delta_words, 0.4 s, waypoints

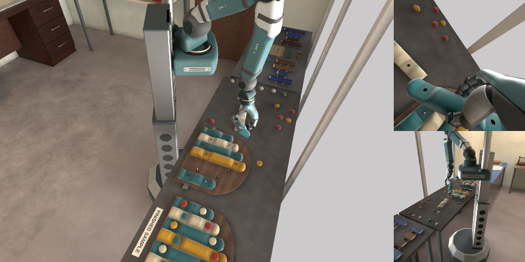R 226 843 810, -45 90 0, 87 43 -23, 40, tips 15 19 124, 21 73 125, 4 74 126. Base. Camera 997, 2 74 67, 100 -2 0

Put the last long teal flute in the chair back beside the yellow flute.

R left 24 down 10 near 35 tipnear 3 cw 27 tipright 10 close 15t502518497i500489498m501492497 B500500500
